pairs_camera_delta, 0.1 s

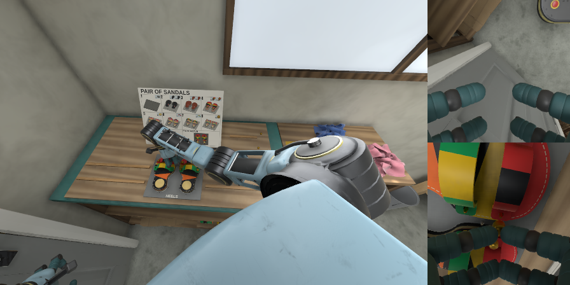R -182 84 750, 20 57 80, -14 -79 60, 1, tips 19 -8 108, 19 9 109, -19 5 108, -19 -5 108. L -428 405 449, -11 49 87, 63 71 -32, 22, tips 19 19 109, 19 -19 109, -19 -19 109, -19 19 109. Base. Head -40 53. Camera 1564, 0 -60 -80

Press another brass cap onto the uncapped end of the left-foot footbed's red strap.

R: position x=-1 y=+1 z=+1 rotation rx=-0.1 ry=-0.1 rz=+0.1 grip=-1 thumb thumb_x=+0 thumb_y=+3 thumb_z=-2 index index_x=+0 index_y=-6 index_z=-5 middle middle_x=+0 middle_y=-5 middle_z=-4 ring ring_x=+0 ring_y=+6 ring_z=-4 | L: position x=+0 y=+0 z=+0 grip=-1 thumb thumb_x=+0 thumb_y=+0 thumb_z=+0 index index_x=+0 index_y=-1 index_z=+0 middle middle_x=+0 middle_y=+0 middle_z=+0 ring ring_x=+0 ring_y=+0 ring_z=+0 | base forward=+0 left=+0 turn_left=+0.0 | head pan=+0.1 tilt=+0.0
